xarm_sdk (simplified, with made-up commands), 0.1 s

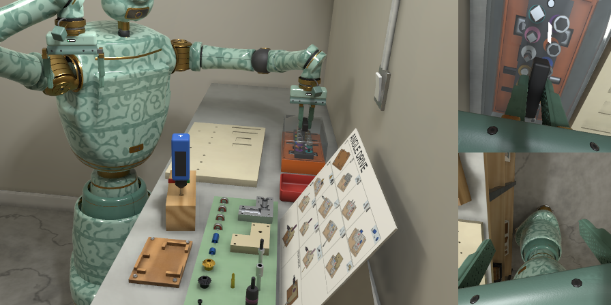R 379 -316 312, 0 0 -100, -53 -84 0, 110. L 626 330 121, 1 0 -100, -79 -62 -1, 18. Base. Camera 1426 -858 631, -63 66 -40, 71 70 4
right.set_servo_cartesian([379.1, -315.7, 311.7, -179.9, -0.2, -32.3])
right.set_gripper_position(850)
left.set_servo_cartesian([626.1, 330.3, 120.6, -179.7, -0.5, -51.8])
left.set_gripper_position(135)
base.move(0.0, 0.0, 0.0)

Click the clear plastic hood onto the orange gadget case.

right.set_servo_cartesian([378.3, -316.0, 311.8, -179.8, -0.3, -32.3])
left.set_servo_cartesian([625.4, 330.1, 122.0, -179.6, -0.5, -51.8])
left.set_gripper_position(0)
base.move(-0.1, 0.3, 0.0)
